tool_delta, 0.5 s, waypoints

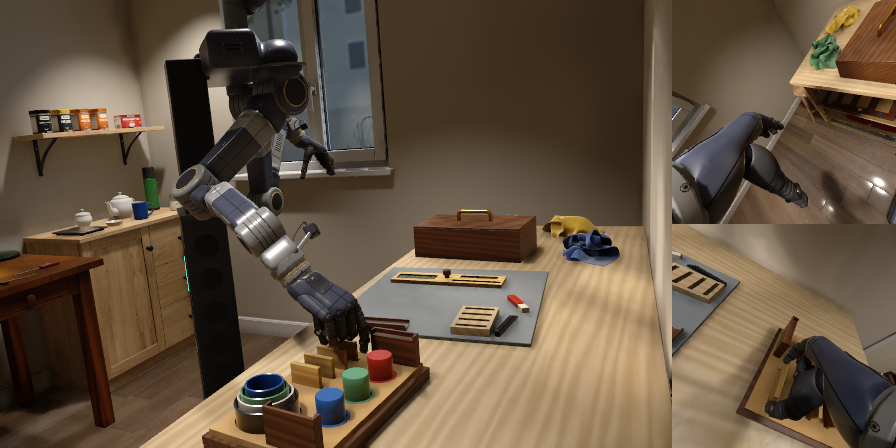R -20 373 911, 10 98 17, 83 1 -56, 44, tips 16 6 125, 15 86 126, 6 44 70, -10 41 62, -22 40 55. L -77 167 1907, 0 100 0, -84 0 -54, 96, tips 15 12 123, 21 -106 124, 4 -106 125, -13 -107 122, -28 -104 102. Base. Camera 432, -2 18 98, 100 9 0

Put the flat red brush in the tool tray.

R508499456500500500499t500500500i500500500m500499504r500499504l501499504 L500500500500500500500 B500500500
